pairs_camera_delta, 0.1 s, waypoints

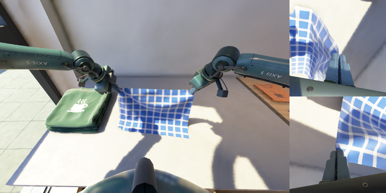R 234 -27 533, -8 43 90, -87 42 -28, 2. L -133 -31 543, 34 40 85, 0 -91 43, 2. Base. Head 0 41. Camera 1340, 0 -75 -66

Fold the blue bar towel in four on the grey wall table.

R: position x=+1 y=+4 z=+38 rotation rx=+2.4 ry=-0.1 rz=-0.1 grip=-2 | L: position x=-1 y=+3 z=+38 rotation rx=+2.4 ry=+0.3 rz=+0.1 grip=+3 | base forward=+0 left=+0 turn_left=+0.0 | head pan=+0.0 tilt=+0.7
